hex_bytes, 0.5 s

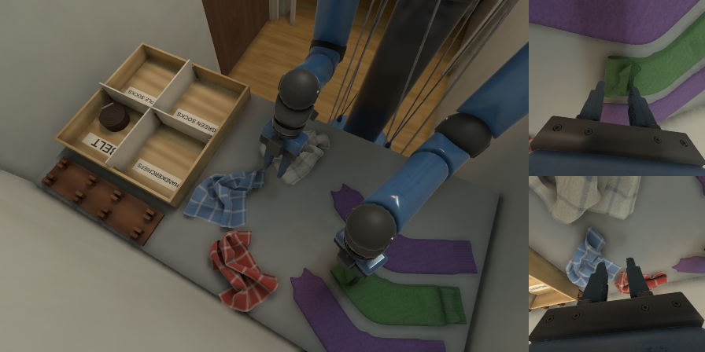R 0 610 270, -21 93 -31, 82 0 -57, 32. L 179 653 46, 12 98 -17, 55 -21 -81, 39. Base. Camera 731, -4 93 37, 100 4 0

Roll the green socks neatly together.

800800800800800800A857FA7AF9877F9803802951800800800
